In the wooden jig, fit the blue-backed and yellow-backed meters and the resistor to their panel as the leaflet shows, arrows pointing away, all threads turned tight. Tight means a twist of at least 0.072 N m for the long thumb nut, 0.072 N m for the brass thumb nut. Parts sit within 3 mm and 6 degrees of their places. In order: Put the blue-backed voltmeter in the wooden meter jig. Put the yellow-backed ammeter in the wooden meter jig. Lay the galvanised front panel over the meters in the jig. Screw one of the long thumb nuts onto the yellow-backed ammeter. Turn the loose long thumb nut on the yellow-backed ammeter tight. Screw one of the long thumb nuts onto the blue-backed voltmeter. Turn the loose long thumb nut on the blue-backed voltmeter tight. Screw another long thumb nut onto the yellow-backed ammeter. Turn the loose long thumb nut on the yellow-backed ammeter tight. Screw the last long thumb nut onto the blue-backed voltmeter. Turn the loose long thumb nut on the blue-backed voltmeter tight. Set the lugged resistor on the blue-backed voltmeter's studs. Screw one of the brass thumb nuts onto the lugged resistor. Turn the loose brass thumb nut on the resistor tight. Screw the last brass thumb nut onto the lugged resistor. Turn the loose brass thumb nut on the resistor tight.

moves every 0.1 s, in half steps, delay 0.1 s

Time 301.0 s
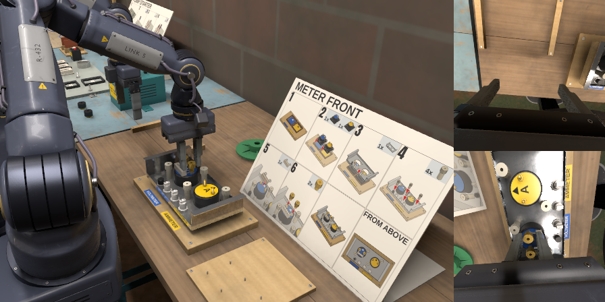C530 R479634464500600500418500443025e414537441 L436619510500600500553500415110e375513493

R499498497500386500500e538466473
R499498497500388500500
R499498497500388500500
R498498499500386500500e544470472
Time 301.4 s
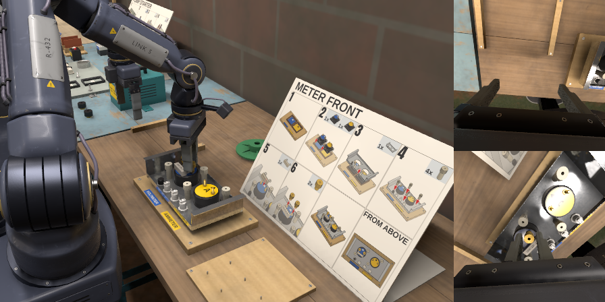C530 R479634464500600500484500401025e422530435 L436619510500600500553500415110e375513493

R499498497500386500500
R499498497500390500500
R499498497500388500500e545480473
R500498500500386500500
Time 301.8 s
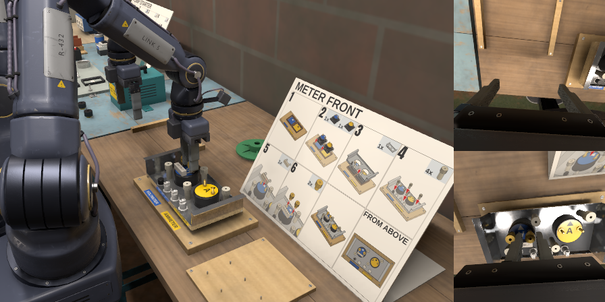C530 R479634464500600500560500420025e431524429 L436619510500600500553500415110e375513493

R498498499500388500500
R499498497500390500500e544486475
R499498497500388500500
R501498498500388500500
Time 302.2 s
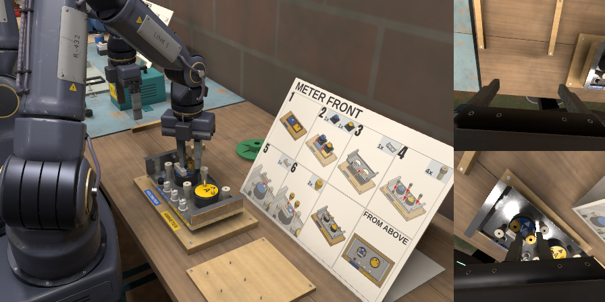C530 R479634464500600500599500488025e441520423 L436619510500600500553500415110e375513493

R501498498500386500500e543494476
R499500497500388500500
R498500499502390501500
R498498499502388501500e540500477
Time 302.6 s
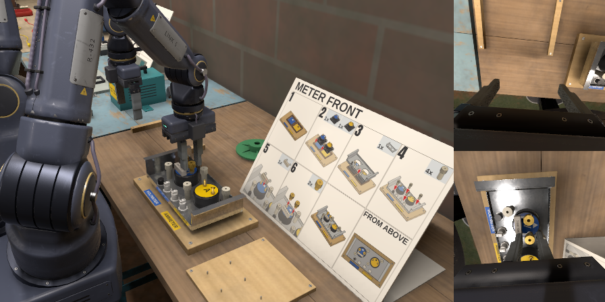C530 R479634464500600500578500563025e449519418 L436619510500600500553500415110e375513493

R499498497500390500500
R498498499501388498500
R501498498501390498500
R499498497500386500500e537504482
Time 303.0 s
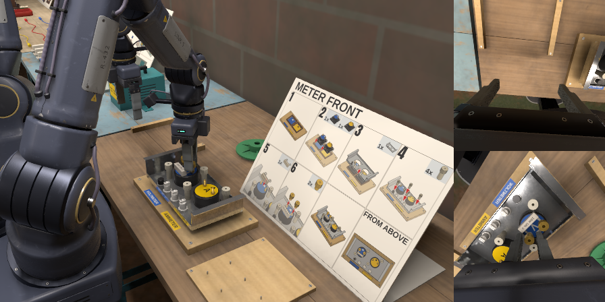C530 R479634464500600500509500600025e458519413 L436619510500600500553500415110e375513493

R499500497500386500500
R498498499500386500500
R499498497500396500475
R498498499500430500500
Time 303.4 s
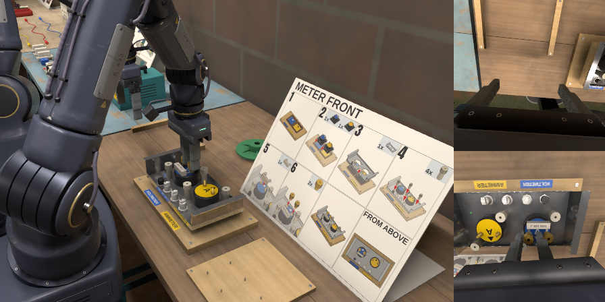C530 R479634464500600500434500575025e466520409 L436619510500600500553500415110e375513493

R498500499500468500500
R498500499
R499500497500498500500
hold
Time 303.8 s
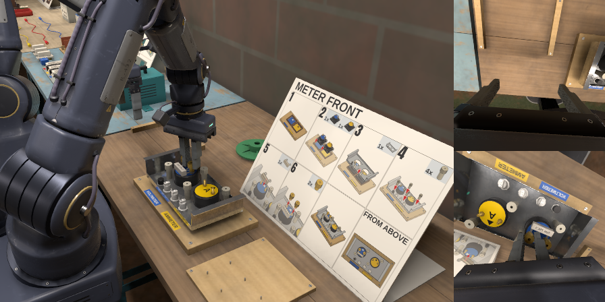C530 R479634464500600500413500549016e469521408 L436619510500600500553500415110e375513493

hold
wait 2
R497500501502546501500e480494511
R496500499502592501500
R496500499500614500500
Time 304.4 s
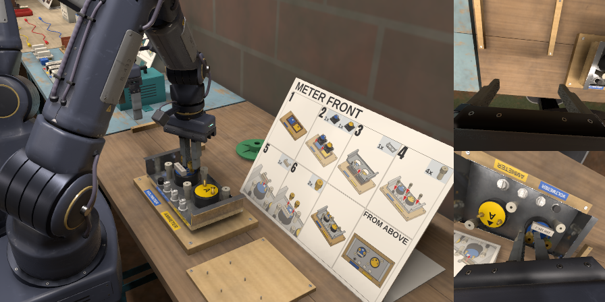C530 R479634464500600500419500558016e468521408 L436619510500600500553500415110e375513493

R496500499500616500500
R496502499502618501500e461496522
R496502499500618500500
R496502499500616500500
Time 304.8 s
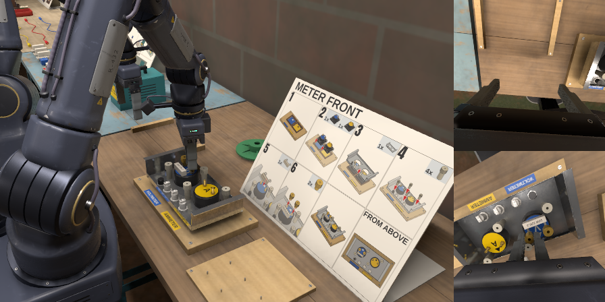C530 R479634464500600500486500599016e460519412 L436619510500600500553500415110e375513493

R496502499500616500500
R496502499500618500500e455502527
R496502499500618500500
R496502499500618500500
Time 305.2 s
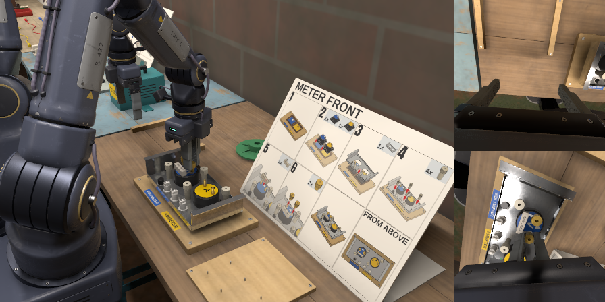C530 R479634464500600500563500577016e452519417 L436619510500600500553500415110e375513493

R496502499502618501500e452508530
R496502499502616501500
R496502499500616500500
R496502499500616500500
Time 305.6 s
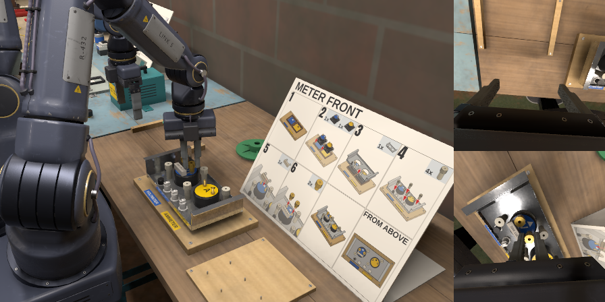C530 R479634464500600500600500506016e442520422 L436619510500600500553500415110e375513493

R496502499500616500500e450520534
R496502499500618500500
R496502499500618500500
R496502499500618500500e452528535
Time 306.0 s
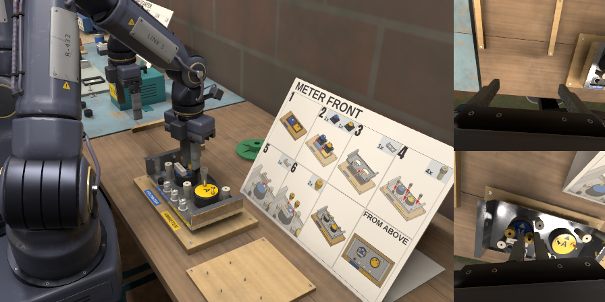C530 R479634464500600500573500431016e433523428 L436619510500600500553500415110e375513493

R496502499500618500500
R496502499500616500500
R496502499500616500500e456538533
R496502499502616501500
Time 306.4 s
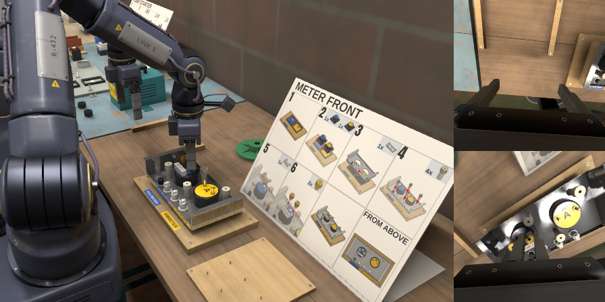C530 R479634464500600500498500400016e424528434 L436619510500600500553500415110e375513493

R496502499502616501500e460542533
R496502499500618500500
R496502499500620500500
R496502499500616500500e469544527
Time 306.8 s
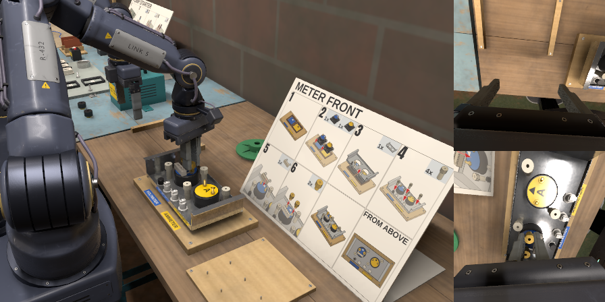C530 R479634464500600500419500441016e414538441 L436619510500600500553500415110e375513493

R496502499502606501510
R496502499502560501509
R496502499501502503500
R496502499499444502500e513486492
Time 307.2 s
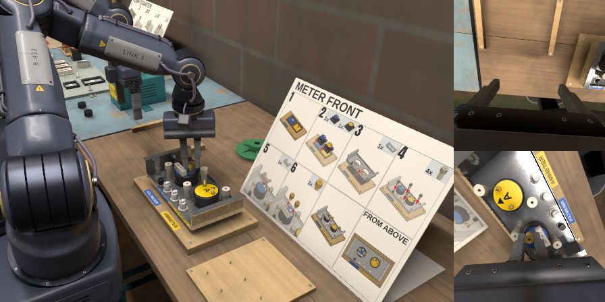C530 R479634464500600500400500494016e411543444 L436619510500600500553500415110e375513493

R496502499502408501500
R498500499503392499500
R499498497502388501500e531462476
R499498497500388500500
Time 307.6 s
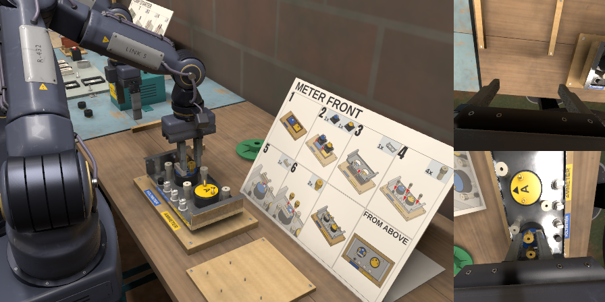C530 R479634464500600501418500443025e415537441 L436619510500600500553500415110e375513493

R501498498501388498500
R501498498501388498500e538466473
R499500497500388500500
R499500497500386500500
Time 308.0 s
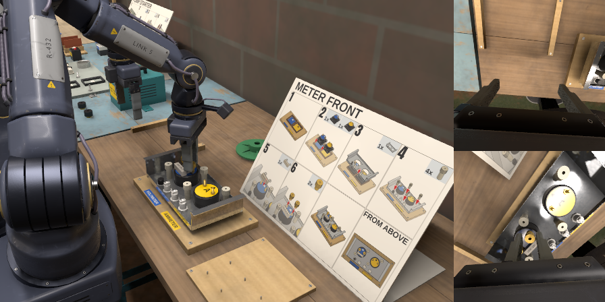C530 R479634464500600500483500401025e422530435 L436619510500600500553500415110e375513493

R499498497500388500500e544472472
R499498497500388500500
R498498499502388501500e543478474
R499498497502388501500
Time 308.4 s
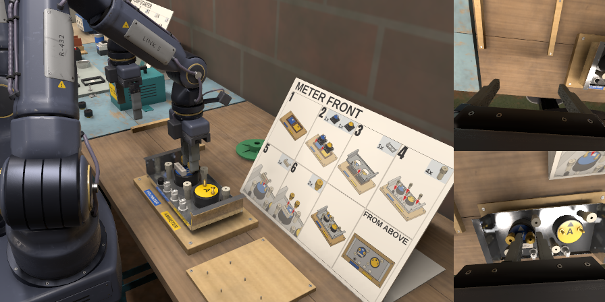C530 R479634464500600500560500420025e431524429 L436619510500600500553500415110e375513493

R499498497500386500500
R499500497501386498500
R498500499501388498500e541488475
R499498497500390500500
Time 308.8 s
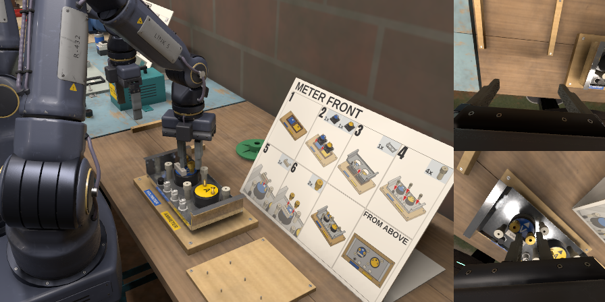C530 R479634464500600500599500489025e441520423 L436619510500600500553500415110e375513493

R499498497500386500500
R499498497502388501500e543496476
R499498497502390501500
R498500499500388500500
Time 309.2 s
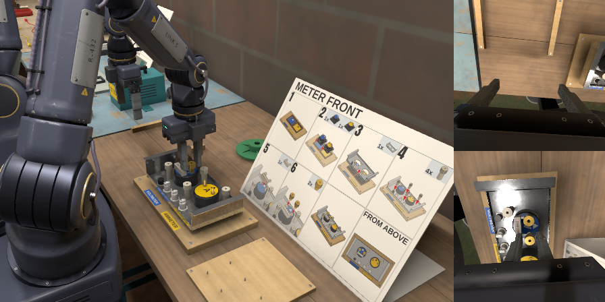C530 R479634464499600500578500563025e450519418 L436619510500600500553500415110e375513493

R500498500501388498500
R499498497501388498500e535502481
R499498497502388501500
R499500497500388500500
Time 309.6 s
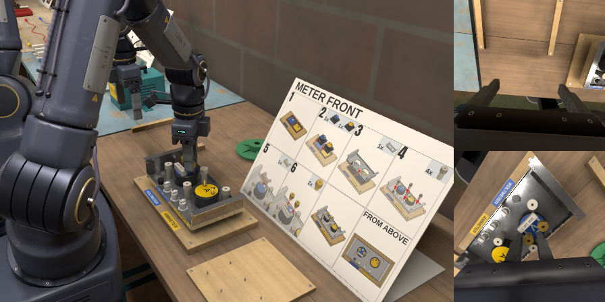C530 R479634464500600500509500600025e458519414 L436619510500600500553500415110e375513493

R501500498500390500500
R498498499500390500500e533506484
R498498499502394501475
R498498499502426501500
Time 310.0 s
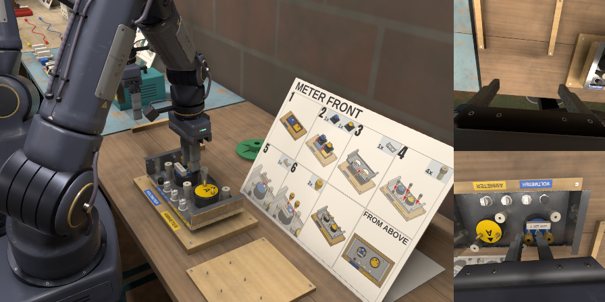C530 R479634464500600500435500576025e466520410 L436619510500600500553500415110e375513493

R499500497500464500500
hold
hold
hold
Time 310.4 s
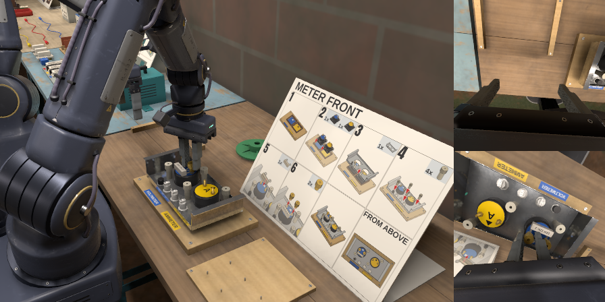C530 R479634464500600500413500550017e469521409 L436619510500600500553500415110e375513493

hold
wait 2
R496500499502546501500
R496500499502592501500e467492516
R496500499500618500500
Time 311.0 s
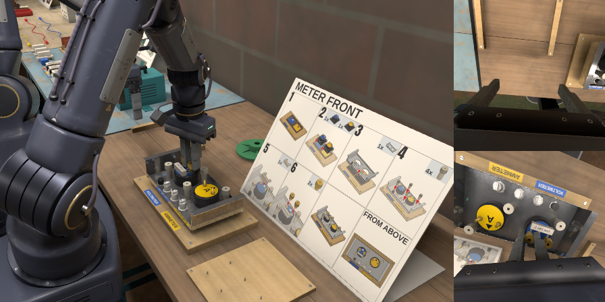C530 R479634464500600500425499566016e469521409 L436619510500600500553500415110e375513493

R496500499500618500500
R496500499500618500500
R496502499500618500500e457496524
R496502499500618500500
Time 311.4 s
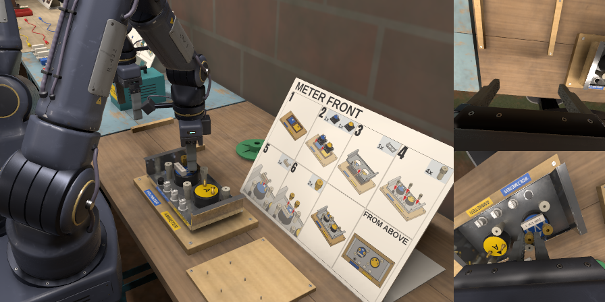C530 R479634464500600501497499600016e461519412 L436619510500600500553500415110e375513493

R494502501499618502500
R494502501499620502500e456502528
R494502501500616500500
R494502501500616500500
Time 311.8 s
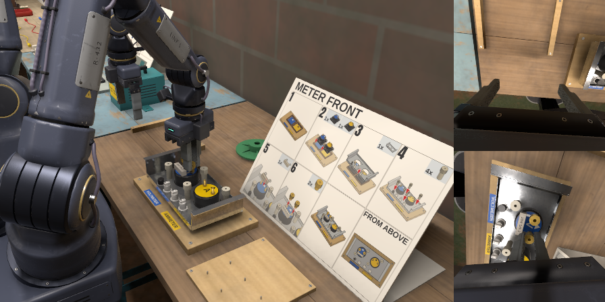C530 R479634464500600500571500570016e452519417 L436619510500600500553500415110e375513493

R494502501500618500500e452508530
R494502501500620500500
R494502501500618500500e451514532
R494502501502618501500
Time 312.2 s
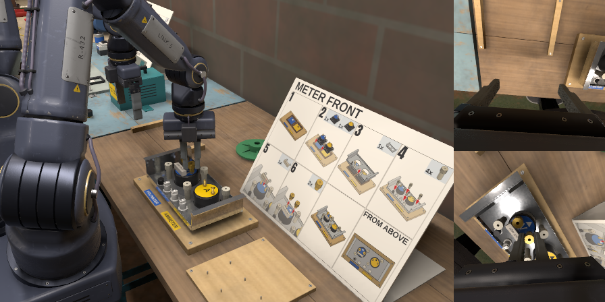C530 R479634464500600500600500496016e443520422 L436619510500600500553500415110e375513493

R494502501502618501500e450520534
R496502502499618502500
R496502502499618502500
R496502502500618500500e453528533
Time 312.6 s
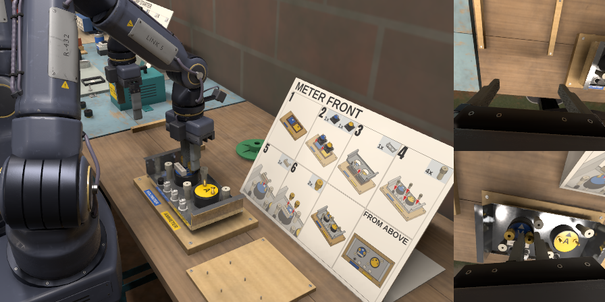C530 R479634464500600500557500418016e431524430 L436619510500600500553500415110e375513493

R497502501500620500500
R497502501500618500500e450534534
R497502501500618500500
R496502499500618500500
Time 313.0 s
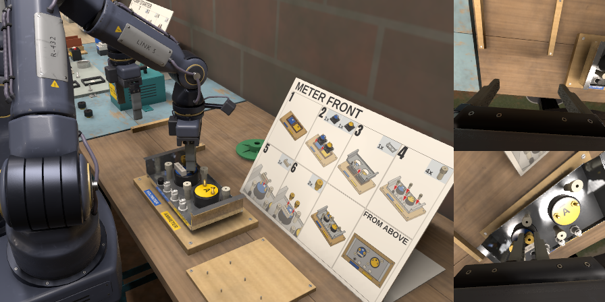C530 R479634464499600500488500401016e424529435 L436619510500600500553500415110e375513493

R496502499500616500500e457542531
R496502499500618500500
R496502499500618500500
R496502499500620500500
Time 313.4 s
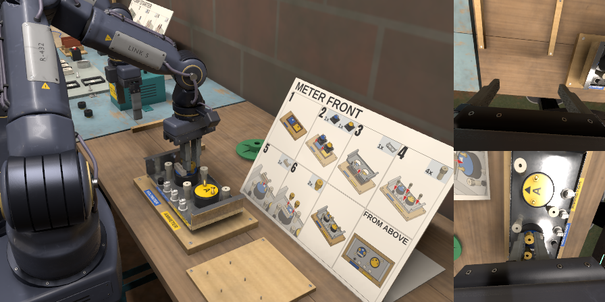C530 R479634464500600501420500441016e416537440 L436619510500600500553500415110e375513493

R496502499499608502510e470544526
R496502499500562500509
R496502499500504500500
R496502499500446500500
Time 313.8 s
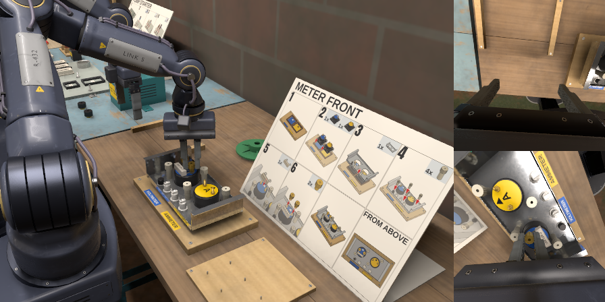C530 R479634464500600501400500494016e410544445 L436619510500600500553500415110e375513493

R498500499500408500500
R499500497501392498500e526464479
R501498498501386498500
R501498496500388500500
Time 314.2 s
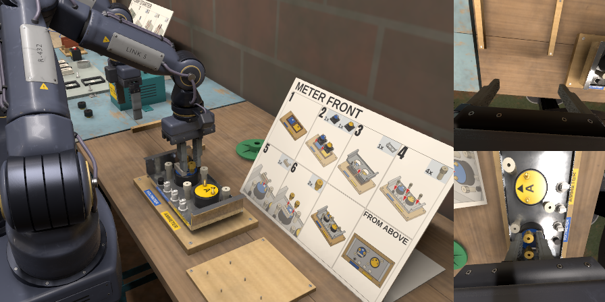C530 R479635464500600501424501435025e414538441 L436619510500600500553500415110e375513493

R501498496500388500500e538464473
R499498497500390500500
R498498499501388498500
R501498498502386501500e541470472
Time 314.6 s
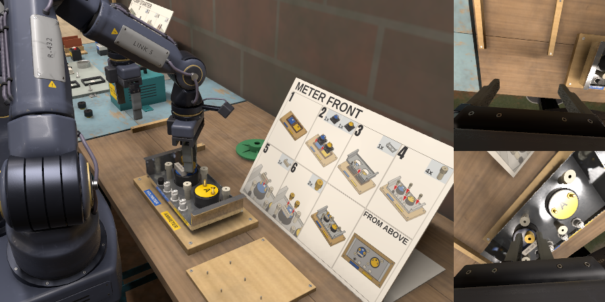C530 R479635464500600500493500400025e422531436 L436619510500600500553500415110e375513493

R499498497502386501500
R499498497500388500500
R499498497501390498500
R499498497501388498500
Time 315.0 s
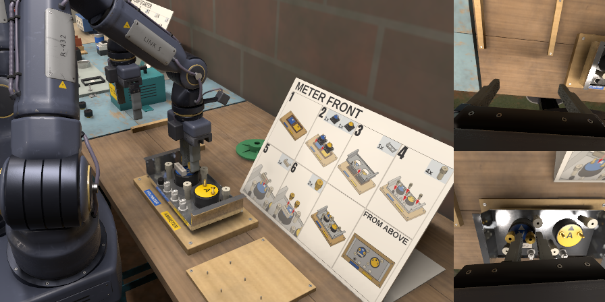C530 R479635464500600500568501426025e431524430 L436619510500600500553500415110e375513493

R499498497500386500500e541484475
R498498499500386500500
R498498499500390500500
R499498497501388498500
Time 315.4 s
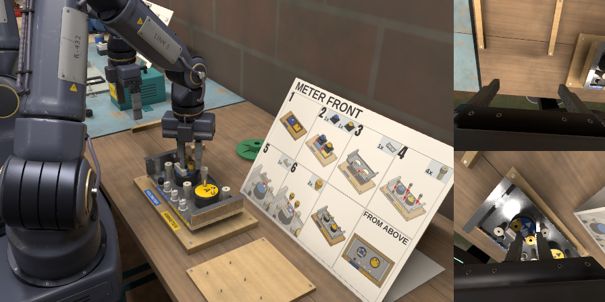C530 R479634464500600501600500498025e440521424 L436619510500600500553500415110e375513493

R499498497501390498500e540492477
R499498497500388500500
R499498497500388500500
R499500497500386500500
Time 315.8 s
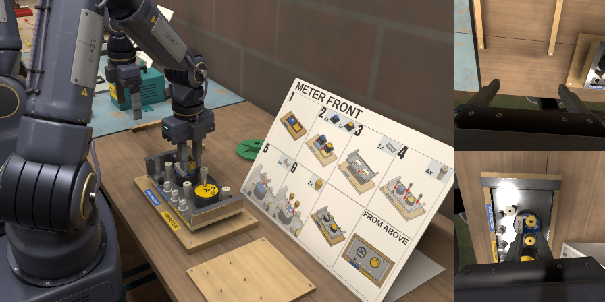C530 R479634464500600500571500570025e449519419 L436619510500600500553500415110e375513493

R498498499501388498500e536500479
R498498499501388498500
R499498497500388500500
R499500497500390500500e539506483
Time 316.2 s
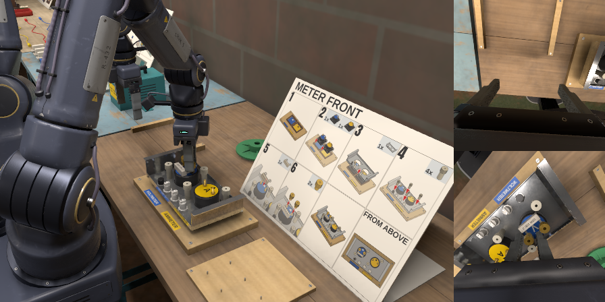C530 R479634464500600501499499600025e457519414 L436619510500600500553500415110e375513493

R501498498500388500500
R498498499500388500500
R499498497500394500475e533508484
R499500497500428500500
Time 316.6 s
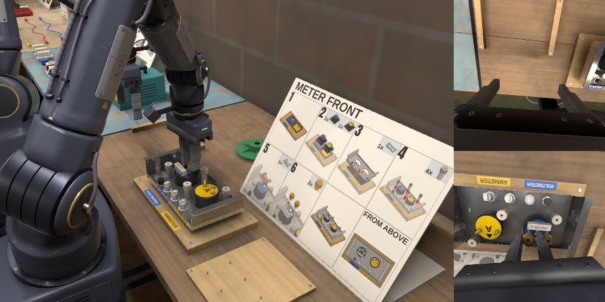C530 R479634464500600500427500569025e466520410 L436619510500600500553500415110e375513493

R498498499500466500500
R498498499502490501500
hold
hold
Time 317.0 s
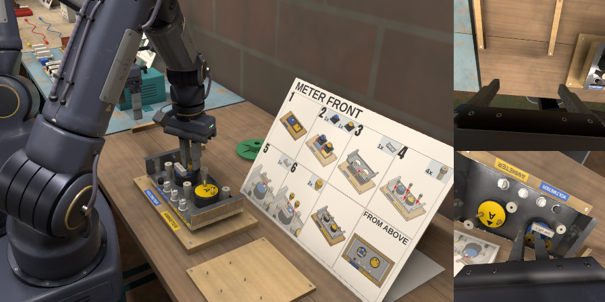C530 R479634464500600500413500549016e468521408 L436619510500600500553500415110e375513493

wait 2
R497498501500548500500
R497500501500594500500
R496500499500616500500e461492522
R496500499500614500500
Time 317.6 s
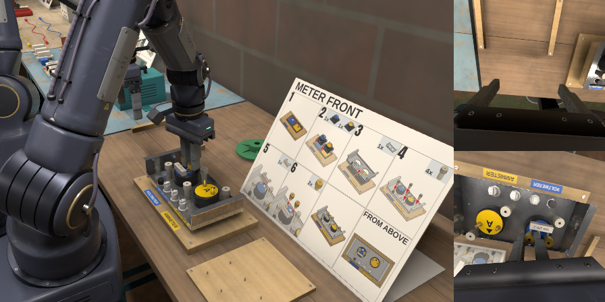C530 R479634464500600500433500574016e466520410 L436619510500600500553500415110e375513493

R496500499500618500500
R496500499502616501500e457496524
R496500499502618501500
R496500499500618500500
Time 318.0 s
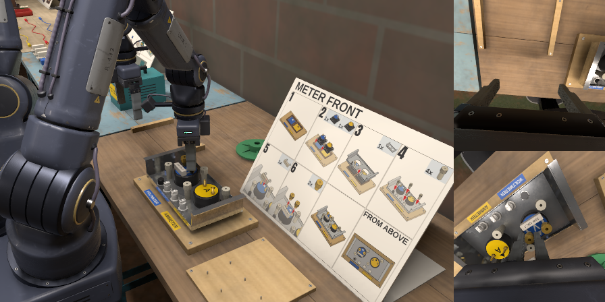C530 R479634464500600501517499598016e455519415 L436619510500600500553500415110e375513493

R496502499499616502500
R496502499499616502500e455504527
R496502499500618500500
R496502499500618500500
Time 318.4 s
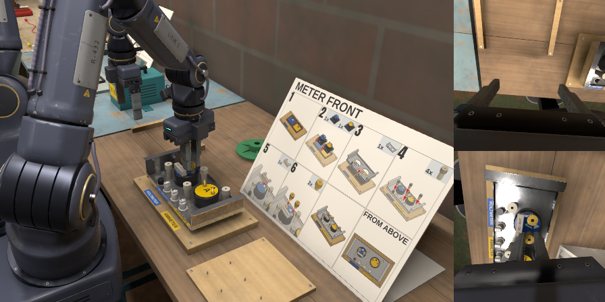C530 R479634464500600500578500563016e449519418 L436619510500600500553500415110e375513493

R496502499500616500500e452510530
R496502499502618501500
R496502499502618501500
R496502499499616502500e450520534
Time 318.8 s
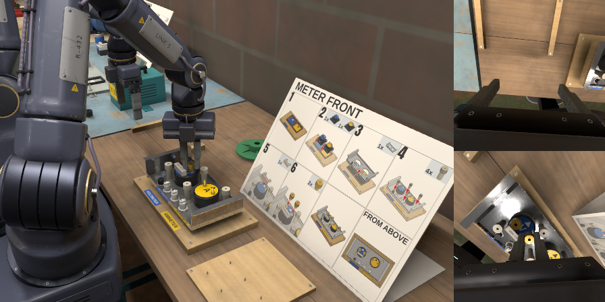C530 R479634464500600501599500485016e440521424 L436619510500600500553500415110e375513493

R496502499499616502500
R496502499500618500500
R496502499502616501500e451528532
R496502499502616501500
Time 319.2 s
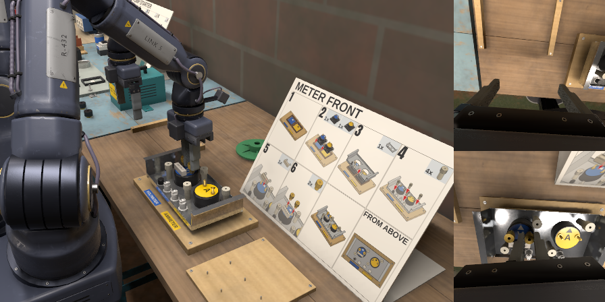C530 R479634464500600500556500417016e430525430 L436619510500600500553500415110e375513493

R496502499500618500500
R496502499500616500500
R496502499502618501500e457540534
R494502501502618501500
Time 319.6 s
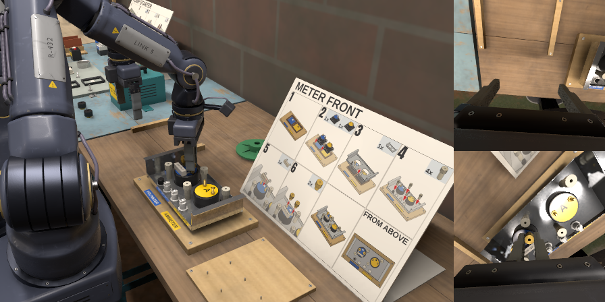C530 R479634464500600500478500402016e421531436 L436619510500600500553500415110e375513493

R494502501500616500500
R494502501499616502500e466544528
R494502501502616501500
R494502501502608501510
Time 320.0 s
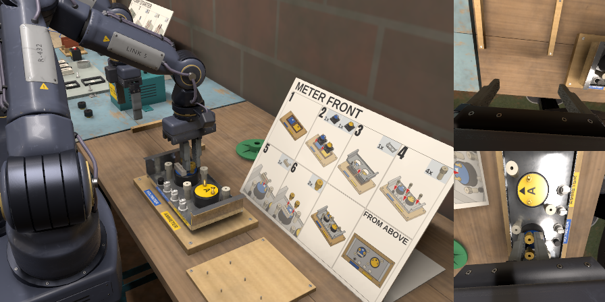C530 R479634464500600500414500450016e413539442 L436619510500600500553500415110e375513493

R496502499500560500509
R496502499499502502500e495508507
R496502499500446500500e509488494
R496502499502408501500
